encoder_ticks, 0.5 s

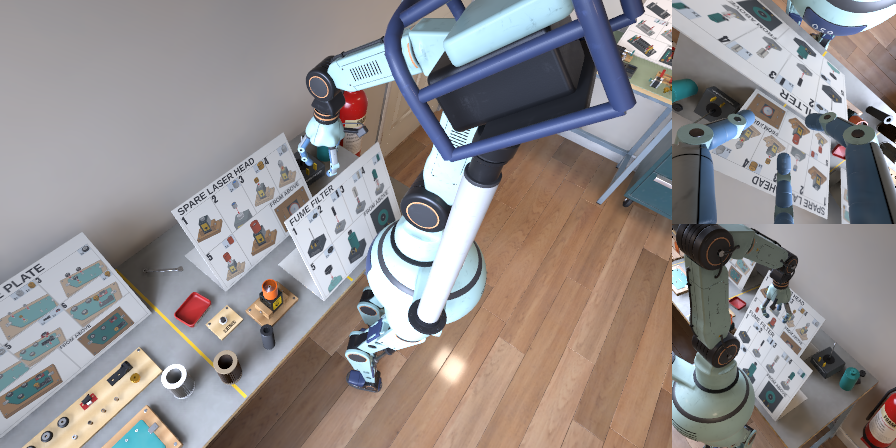R joints 15 -10 133 1 53 -88, 283 -74 355, 0 -1 -100, 28 96 -1, 62, tips 0 -46 147, 31 18 147, -31 18 147. Torso joints 318. Base. Camera 72 664 1121, 13 -58 -80, -95 -29 6
2213,1932,3558,2055,2652,1043,62,0,-46,147,31,18,147,-31,18,147,318,0,0,2048

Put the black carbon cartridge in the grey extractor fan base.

1950,2008,3573,2040,2559,1399,51,0,-34,147,29,17,147,-29,16,147,318,0,0,2048
